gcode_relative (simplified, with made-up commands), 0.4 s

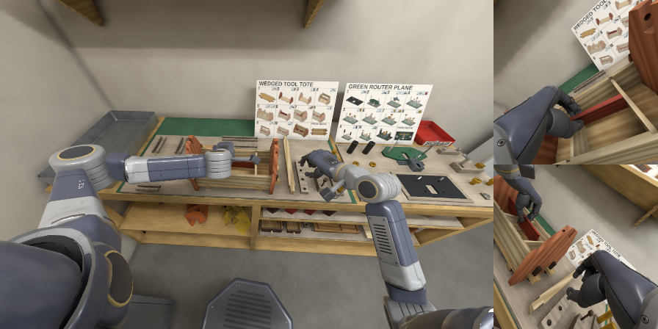R 522 -141 158, 38 22 -90, 74 51 44, 11, tips 15 29 124, 15 66 125, 7 43 74, -10 40 66, -21 39 59. L 548 147 128, 27 5 -96, -94 -20 -27, 3, tips 14 -36 125, 23 -53 125, 6 -56 125, -10 -43 56, -22 -41 51. Base. Head 9 49. Camera 111 12 621, 65 10 -75, 15 -99 0

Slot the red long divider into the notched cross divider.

T1 G91 G1 X0.0 Y0.0 Z0.0 A0.0 B0.0 C0.0 S11.2
T2 G91 G1 X5.0 Y0.2 Z-2.1 A-1.3 B14.3 C-0.1 S0.0
